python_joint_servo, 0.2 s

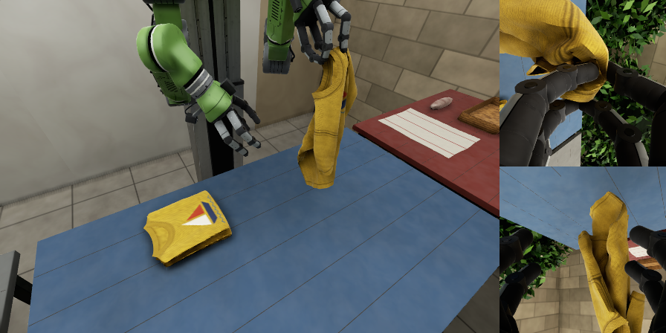R joints 17 -23 54 103 165 148 -19, 453 -143 302, 36 57 -74, -84 54 0, 86, tips 18 -52 146, 18 50 147, -18 50 147, -18 -51 147. L joints -36 -10 73 97 46 -163 -93, 482 36 469, 70 0 -71, 71 0 71, 0, tips 19 22 145, 18 6 142, -18 -7 148, -18 2 147. Torso joints 796. Base. Camera 846 -388 612, -63 40 -67, 51 86 2
right.servo_j([0.303, -0.409, 0.943, 1.800, 2.875, 2.579, -0.332])
right.gripper.move(0.086)
right.move_thumb(0.018, -0.052, 0.146)
right.move_index(0.018, 0.050, 0.147)
right.move_middle(-0.018, 0.050, 0.147)
right.move_ring(-0.018, -0.051, 0.147)
left.servo_j([-0.622, -0.176, 1.275, 1.691, 0.803, -2.847, -1.629])
left.gripper.move(0.000)
left.move_thumb(0.019, 0.022, 0.145)
left.move_index(0.018, 0.006, 0.142)
left.move_middle(-0.018, -0.007, 0.148)
left.move_ring(-0.018, 0.002, 0.147)
torso.move(0.796)
base.move(0.000, 0.000, 0.000)

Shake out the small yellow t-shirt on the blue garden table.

right.servo_j([0.220, -0.408, 0.914, 1.855, 2.871, 2.517, -0.205])
right.gripper.move(0.077)
right.move_thumb(0.018, -0.049, 0.146)
right.move_index(0.018, 0.048, 0.147)
right.move_middle(-0.018, 0.048, 0.147)
right.move_ring(-0.018, -0.048, 0.147)
left.servo_j([-0.622, -0.176, 1.274, 1.692, 0.803, -2.847, -1.630])
left.move_thumb(0.018, -0.003, 0.134)
left.move_index(0.018, 0.036, 0.117)
left.move_middle(-0.018, 0.038, 0.114)
left.move_ring(-0.018, -0.038, 0.114)
